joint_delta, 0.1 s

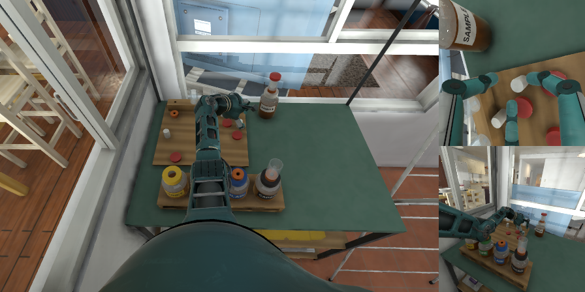R joints 4 43 51 -62 -58 -109, 693 -182 67, 26 -41 -88, -47 74 -48, 50, tips 0 -32 153, 29 17 152, -29 17 152. Torso joints 625. Base. Head -8 55. Camera 101 -10 729, 57 -8 -82, -14 -99 0

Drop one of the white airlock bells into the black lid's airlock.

R506512449478525539492t500504500i496498500m504498500 B500500500 E501500
